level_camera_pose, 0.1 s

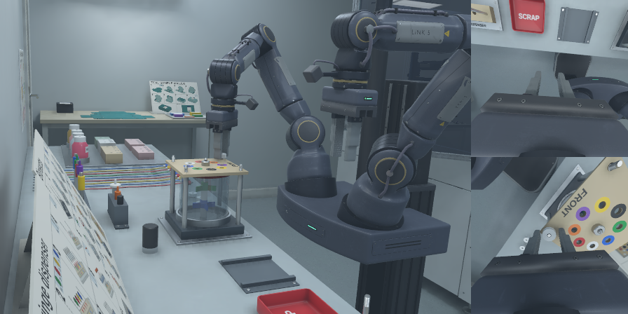R -27 243 1273, 0 100 0, -38 0 -93, 37. L 212 152 865, 0 100 0, -39 0 92, 34. Base. Camera 432, 1 19 98, 100 -5 0
R493561568500600500462500407037 L553538466500600500461500592034 B500500500

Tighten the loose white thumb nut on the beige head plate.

R493561568500600500463500407037
